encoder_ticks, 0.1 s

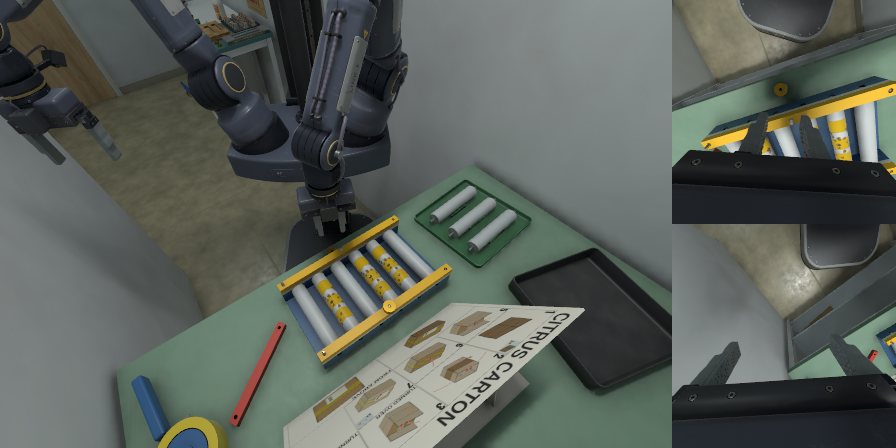R joints 15 -2 -4 101 -20 75 -15, 342 -392 1129, 0 0 -100, 0 100 0, 110. L joints -34 40 -15 114 -16 36 45, 391 70 923, 0 0 -100, -17 99 0, 38. Torso joints 564. Base. Camera 810 135 1454, -63 -8 -78, -1 100 -9
2222,2025,2007,3197,1824,2904,1879,110,1665,2501,1883,3343,1866,2456,2562,38,564,0,0,2048

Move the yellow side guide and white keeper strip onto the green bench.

2222,2025,2007,3197,1824,2904,1879,110,1722,2496,1937,3333,1810,2472,2388,38,564,0,0,2048
